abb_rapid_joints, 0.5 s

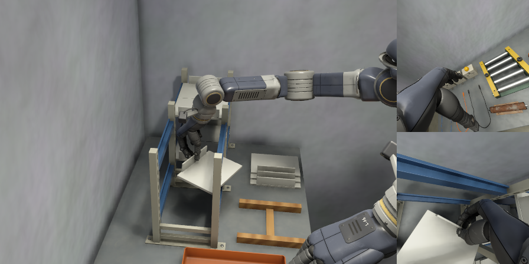R joints 41 72 -74 63 50 -86 58, 601 -324 1046, -25 18 -95, 72 -62 -31, 1, tips 15 40 124, 24 55 125, 6 57 123, -10 43 56, -22 42 50. L joints 80 86 -46 99 82 -98 14, 434 402 1309, 0 0 -100, -100 0 0, 96, tips 15 12 123, 21 -106 124, 4 -106 125, -13 -107 122, -28 -104 102. Torso joints 723. Base. Camera 636 831 1812, -3 -86 -51, -100 3 1
T_ROB_R: MoveAbsJ [41.2,72.1,-74.2,62.6,49.9,-86.1,57.7], vmax, fine, tool0;
T_ROB_R: g_MoveTo 1.2;
T_ROB_R: Set_thumb [14.9,40.2,123.7];
T_ROB_R: Set_index [23.8,55.5,124.6];
T_ROB_R: Set_middle [6.2,57.4,123.4];
T_ROB_R: Set_ring [-10.0,43.0,56.2];
T_ROB_R: Set_little [-21.8,41.8,50.5];
T_ROB_L: MoveAbsJ [79.8,86.4,-46.2,98.9,82.1,-98.2,13.8], vmax, fine, tool0;
T_ROB_L: g_MoveTo 96.0;
T_ROB_L: Set_thumb [15.1,12.0,123.1];
T_ROB_L: Set_index [21.1,-105.7,124.2];
T_ROB_L: Set_middle [4.0,-106.2,125.3];
T_ROB_L: Set_ring [-12.5,-106.9,121.5];
T_ROB_L: Set_little [-28.1,-104.4,102.2];
Set_torso [722.7];
Set_base [0.0,0.0,0.0];

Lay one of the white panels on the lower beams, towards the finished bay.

T_ROB_R: MoveAbsJ [39.5,71.4,-73.1,56.7,48.7,-90.6,75.2], vmax, fine, tool0;
T_ROB_R: g_MoveTo 0.0;
T_ROB_R: Set_thumb [16.5,52.9,118.7];
T_ROB_R: Set_index [22.3,48.5,121.9];
T_ROB_R: Set_middle [6.3,53.6,122.5];
T_ROB_R: Set_ring [-10.1,42.8,56.0];
T_ROB_R: Set_little [-21.3,41.4,51.3];
